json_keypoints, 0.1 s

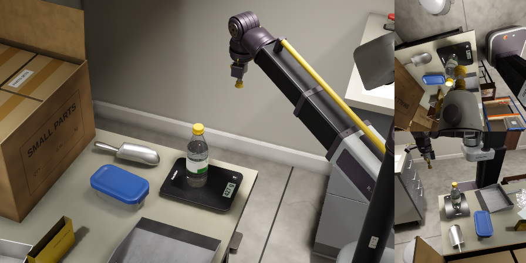R 463 591 312, 0 0 -100, 0 -100 0, 40. Camera -874 255 1306, 72 25 -65, 34 -94 2
{"arm": {"points": [462.3, 591.6, 432.3, 462.5, 621.3, 312.3, 462.6, 561.3, 312.4]}}

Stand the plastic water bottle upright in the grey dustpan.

{"arm": {"points": [419.8, 616.3, 419.1, 419.8, 646.3, 299.1, 419.8, 586.3, 299.2]}}
